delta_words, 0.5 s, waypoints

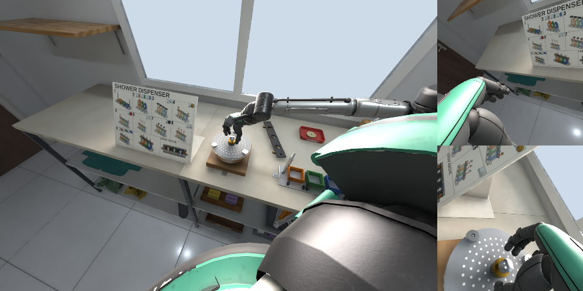R 64 418 448, 0 100 0, -52 0 85, 48, tips 15 15 124, 24 78 125, 7 78 125, -9 40 65, -21 40 58. L -361 163 127, 0 100 0, 53 0 -85, 96, tips 15 12 123, 21 -106 124, 4 -106 125, -13 -107 122, -28 -104 102. Base. Head -32 45. Camera 554, 1 73 69, 100 -2 0

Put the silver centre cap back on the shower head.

R up 16 open 13t500494500i500506500m500507500r500500501l500499501 L right 0 B500500500
